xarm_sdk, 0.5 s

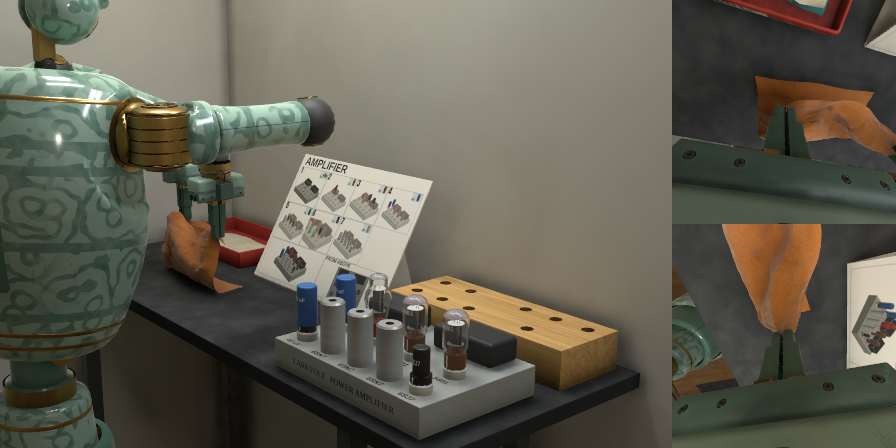R 446 -95 134, 1 0 -100, 91 -42 1, 2. L 542 55 138, 0 -2 -100, -41 -91 1, 2. Base. Camera -1175 -1176 624, 87 43 -24, 44 -90 0
right.set_servo_cartesian([446.1, -95.4, 133.6, 179.4, -0.4, 64.9])
right.set_gripper_position(14)
left.set_servo_cartesian([542.2, 54.7, 138.3, 179.2, -0.4, -24.5])
left.set_gripper_position(16)
base.move(0.0, 0.0, 0.0)

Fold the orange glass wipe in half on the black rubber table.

right.set_servo_cartesian([429.6, -87.3, 181.2, 179.5, -0.2, 64.9])
right.set_gripper_position(27)
left.set_servo_cartesian([522.7, 64.0, 194.7, 179.3, -0.5, -25.0])
left.set_gripper_position(27)
